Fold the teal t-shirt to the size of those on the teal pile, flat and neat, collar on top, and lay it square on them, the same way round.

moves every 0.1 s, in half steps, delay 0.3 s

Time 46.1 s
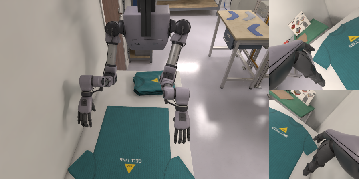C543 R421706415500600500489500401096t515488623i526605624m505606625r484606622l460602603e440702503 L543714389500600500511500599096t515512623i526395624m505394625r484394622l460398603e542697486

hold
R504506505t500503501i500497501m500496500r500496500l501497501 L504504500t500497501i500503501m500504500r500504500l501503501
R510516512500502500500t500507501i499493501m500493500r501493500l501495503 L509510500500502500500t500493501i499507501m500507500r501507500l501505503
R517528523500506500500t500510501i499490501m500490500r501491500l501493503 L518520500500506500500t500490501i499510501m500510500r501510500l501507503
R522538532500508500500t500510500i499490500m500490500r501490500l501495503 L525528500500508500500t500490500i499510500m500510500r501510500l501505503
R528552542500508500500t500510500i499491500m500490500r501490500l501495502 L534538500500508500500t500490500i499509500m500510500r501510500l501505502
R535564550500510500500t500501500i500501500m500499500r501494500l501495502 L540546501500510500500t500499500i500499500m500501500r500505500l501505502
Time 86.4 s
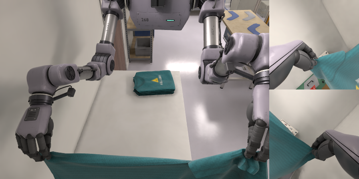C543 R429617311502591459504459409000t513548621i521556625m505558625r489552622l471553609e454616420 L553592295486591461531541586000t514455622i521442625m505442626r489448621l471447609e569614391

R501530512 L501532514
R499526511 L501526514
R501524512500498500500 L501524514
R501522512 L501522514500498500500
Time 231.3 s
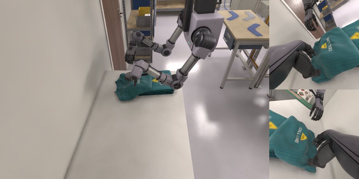C543 R478726591496599490471489405050t515515624i523579625m505580625r486580621l465580609e556714612 L481726516495599509534510407050t515485624i523421625m505421625r486421622l465420609e559714499

R484500492 L482500504494504499500
hold
R503502499
hold
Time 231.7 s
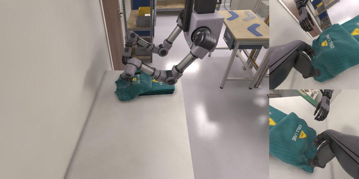C543 R472727588500600499477499403050t515515624i523579625m505580625r486580621l465580609e548709604 L474727517500600501529501404050t515485624i523421625m505421625r486421622l465420609e551709505

hold
hold
L500502500
hold
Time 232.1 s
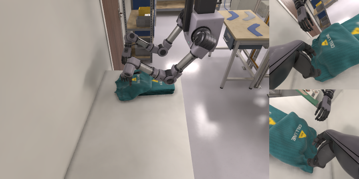C543 R472727587500600499477499403050t515515624i523579625m505580625r486580621l465580609e547708603 L474727517500600500528500404050t515485624i523421625m505421625r486421622l465420609e550708505

L498500499
hold
hold
hold
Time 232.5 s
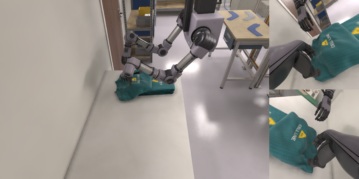C543 R472727587500600499477499403050t515515624i523579625m505580625r486580621l465580609e547708603 L473727517500600500528500404050t515485624i523421625m505421625r486421622l465420609e550708505

B504500500
B517500500
B532500500
B544500500
B546500500
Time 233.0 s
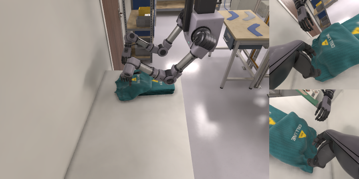C543 R472727587500600499477499403050t515515624i523579625m505580625r486580621l465580609e547708603 L473727517500600500528500404050t515485624i523421625m505421625r486421622l465420609e549708505

B538500500
R504502500501500498500 B523500500
hold
hold
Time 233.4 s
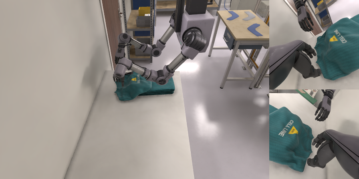C543 R454726587499600499477499403050t515515624i523579625m505580625r486580621l465580609e531708603 L456726517500600500528500404050t515485624i523421625m505421625r486421622l465420609e533708505

hold
hold
hold
hold
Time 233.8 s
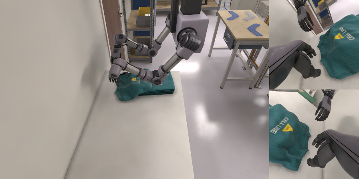C543 R449727587501600500477500403050t515515624i523579625m505580625r486580621l465580609e525708603 L451727517500600500528500404050t515485624i523421625m505421625r486421622l465420609e527708505

hold
R500506500 L500506500
R498514499 L497514501
R500522500 L499522502500498500500
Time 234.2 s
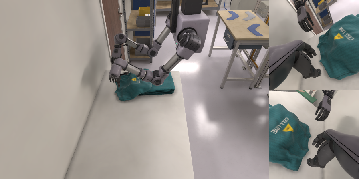C543 R449727587500600500477500403050t515515624i523579625m505580625r486580621l465580609e525708603 L451727517500600500528500404050t515485624i523421625m505421625r486421622l465420609e527708505

R500528500 L499528502
R498536499 L498536504500498500500
R498542499 L496540503500498500500
R498548499 L495548504500496500500
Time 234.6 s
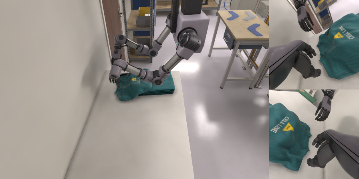C543 R449729587500600500477500403050t515515624i523579625m505580625r486580621l465580609e526709603 L451729517500600500529500404050t515485624i523421625m505421625r486421622l465420609e528709505

R498552499 L496552503
R499556497 L495556504500496500500
R499554497 L494552503499496502500
R496548498 L495548504499496502500
